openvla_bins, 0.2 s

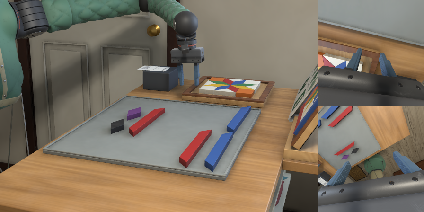R -165 -293 1162, 0 96 29, -63 22 -74, 110. L 109 -87 1756, 8 96 27, -93 -3 36, 45. Camera 508, 0 -96 -29

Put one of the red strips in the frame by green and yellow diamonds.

128 128 128 128 128 128 255 109 137 97 129 128 130 105
